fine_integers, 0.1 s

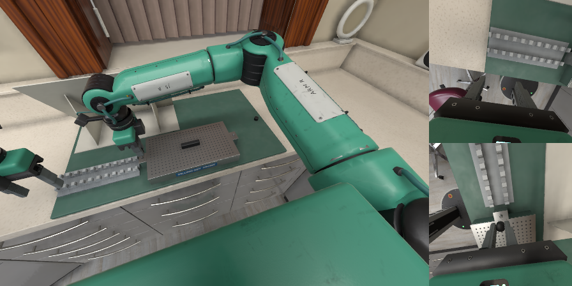R 496 118 102, 0 -1 -100, 100 -1 0, 19. L 420 352 133, 0 0 -100, 0 -100 0, 68. Base. Camera 127 -20 511, 60 -20 -77, -31 -95 0
49555,11813,10203,22242,22095,-106,1891,42028,35199,13344,-31398,60,-60,6776,0,0,0

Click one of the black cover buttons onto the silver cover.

49696,12638,9103,22263,22112,17,0,42043,35119,13370,-31401,65,-62,6776,-3,-7,2
